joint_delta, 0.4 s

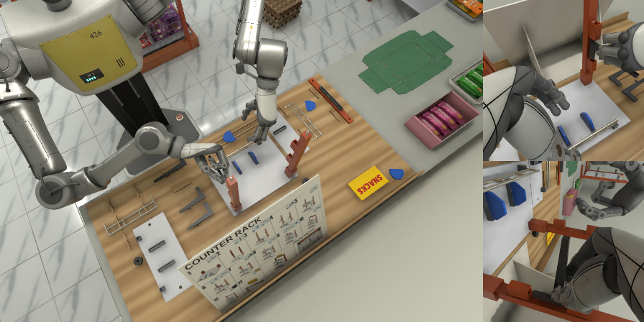R joints 61 20 -60 107 15 -59 -15, 674 144 971, 86 3 -50, -2 100 2, 0, tips 17 43 134, 18 58 135, 7 49 68, -11 47 60. L joints 121 87 -130 122 110 -28 40, 574 299 976, -22 -39 -89, -97 19 16, 57, tips 13 -14 134, 26 -87 135, 7 -88 136, -11 -44 71. Torso joints 631. Base. Camera 920 67 1701, -33 19 -92, 54 84 -2

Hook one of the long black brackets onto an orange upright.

R495499495496497502499500t502533484i507468483m500500500r500499500 L500500500500500500500501t500500500i500500500m500500500r500500500 B500500500
